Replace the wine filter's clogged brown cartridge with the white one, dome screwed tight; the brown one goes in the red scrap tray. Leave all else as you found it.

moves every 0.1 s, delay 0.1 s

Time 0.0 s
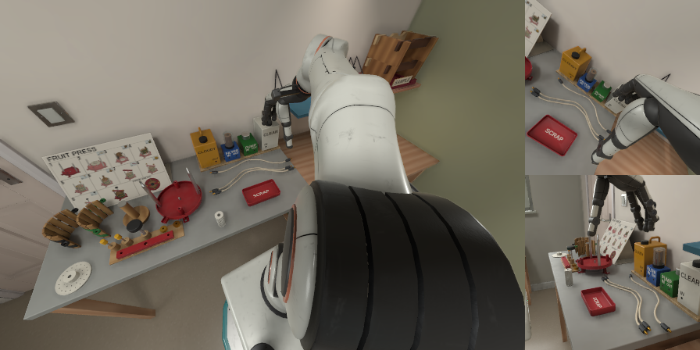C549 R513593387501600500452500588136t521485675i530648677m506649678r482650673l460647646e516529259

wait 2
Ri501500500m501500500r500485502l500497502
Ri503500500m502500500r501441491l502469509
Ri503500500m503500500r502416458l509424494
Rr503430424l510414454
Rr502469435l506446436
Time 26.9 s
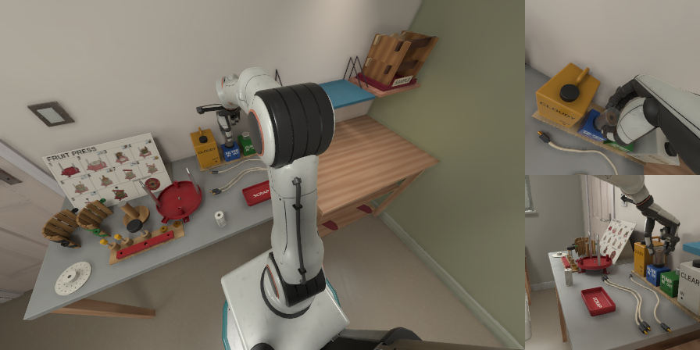C549 R458625426501600500457501590039t522536677i534595678m509596678r486558583l470558575e509533304

R501498501500477501500
R501498501500476502500
R501498501500474502500i499492498m500492497r499502498l500501498
R502498501500471502500
R502498501500470501500
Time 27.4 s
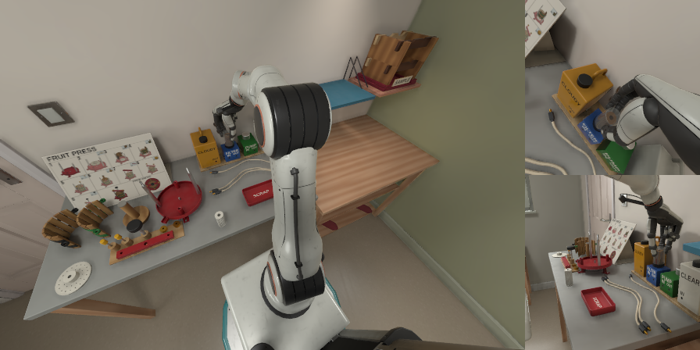C549 R458625426501600500420500560039t522536677i534595678m509596678r486560580l469560572e510536312

R501498501500473501500
R501498501499478501500t499515496i499494498m500494498
R501498501499488501500t499506499i499498500m500498500
Rt500499500i500501500m500501500
Ri500501500m500501500
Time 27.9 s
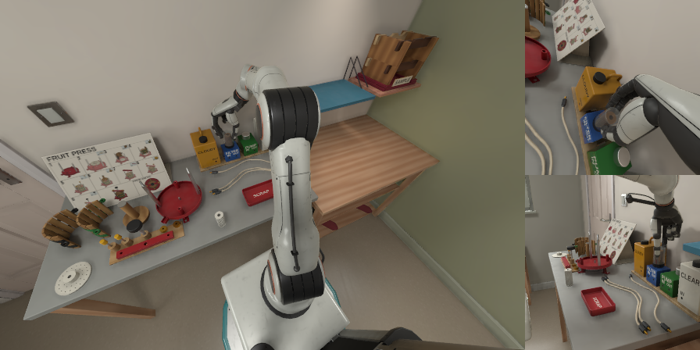C549 R458625426500600500405500532042t523534677i534597678m509597678r486561580l469560572e510541321

R501498500500502501500t499499500i500502500m500502500
R501498500500509501500t499498500i500502500m500502500
R500499499500517500500t499495500i500505500m500505500r500499501l500499501
R500499498500523500500t499494500i500507500m500506500r500500505l501498505
R500499498500528500500i499505500r500498505l500498504
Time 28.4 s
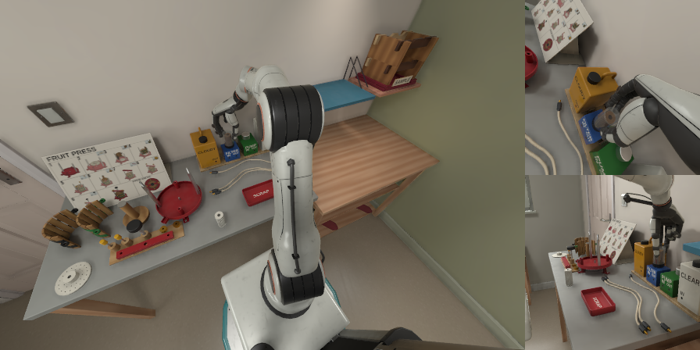C549 R458625426500600500415500553052t522529677i534602678m509602678r486560581l469559574e511537315

R500499498500529499500t499499500r500497509l501498508
R500499498501528499500r500499506l500500505
R499499499501525499500r500500505l500501504
R499499499501524499500r500500503l501500502
R500499499501523499500r500500503l501500502
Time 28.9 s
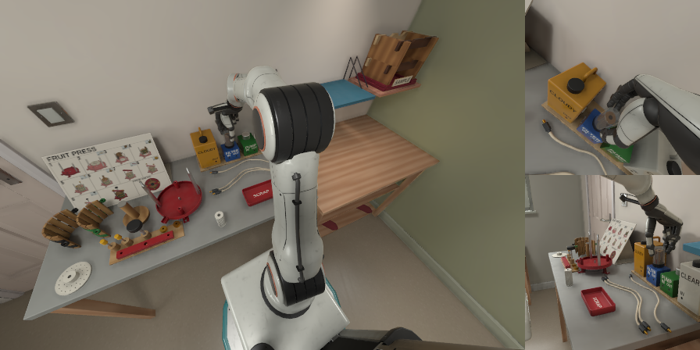C549 R458625426500600499453500588055t521528677i533605678m509604678r486558591l469558581e509533305

R500499498501522499500
R500499498500522499500r500499502l500499501
R500499499500523499500l501498502
R500499499500525499500l501499501
R500499499500528498500l501499501
